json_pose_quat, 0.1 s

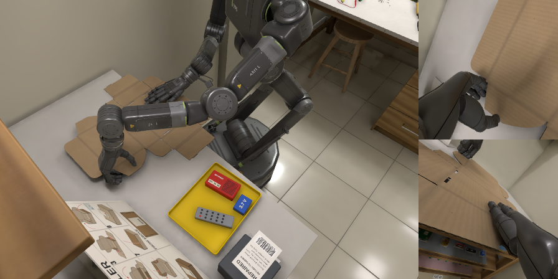R 379 30 777, 35 7 -93, 92 18 36, 33, tips 55 104 74, 27 147 92, 4 158 96, -18 149 93, -40 124 83. L 611 313 858, -42 12 -90, -91 -7 41, 47, tips 15 -16 125, 21 -79 126, 4 -78 126, -13 -78 122, -27 -81 109. Base. Camera 532 839 1664, -22 -54 -81, -93 37 1
{"right": {"position": [0.379, 0.030, 0.777], "rotation": [0.115, 0.624, 0.760, 0.143], "gripper": 0.033, "thumb": [0.055, 0.104, 0.074], "index": [0.027, 0.147, 0.092], "middle": [0.004, 0.158, 0.096], "ring": [-0.018, 0.149, 0.093], "little": [-0.040, 0.124, 0.083]}, "left": {"position": [0.611, 0.313, 0.858], "rotation": [0.102, 0.705, -0.674, -0.198], "gripper": 0.047, "thumb": [0.015, -0.016, 0.125], "index": [0.021, -0.079, 0.126], "middle": [0.004, -0.078, 0.126], "ring": [-0.013, -0.078, 0.122], "little": [-0.027, -0.081, 0.109]}, "base": [0.000, 0.000, 0.000]}

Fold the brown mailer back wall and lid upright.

{"right": {"position": [0.378, 0.029, 0.767], "rotation": [0.099, 0.627, 0.763, 0.121], "gripper": 0.018, "index": [0.027, 0.143, 0.098], "middle": [0.005, 0.150, 0.105], "ring": [-0.017, 0.145, 0.099], "little": [-0.040, 0.122, 0.085]}, "left": {"position": [0.601, 0.313, 0.875], "rotation": [0.115, 0.706, -0.676, -0.175], "gripper": 0.048, "thumb": [0.015, -0.015, 0.124], "index": [0.022, -0.079, 0.126]}}
